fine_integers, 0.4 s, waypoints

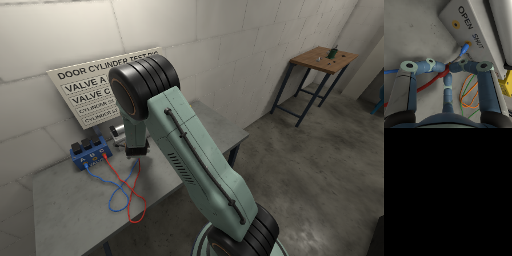R 567 -112 61, 59 -27 -76, -5 -95 30, 12, tips 0 -15 132, 10 5 132, -14 7 132. Base. Camera 19 143 704, 44 -59 -68, -80 -59 0
56655,-11244,6140,26888,670,8947,1196,0,-1482,13222,1042,516,13158,-1357,746,13217,0,0,0

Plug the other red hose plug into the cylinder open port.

60954,-8968,4516,26817,3441,9456,43,0,-944,12835,952,492,13155,-799,142,12681,-2,-23,0
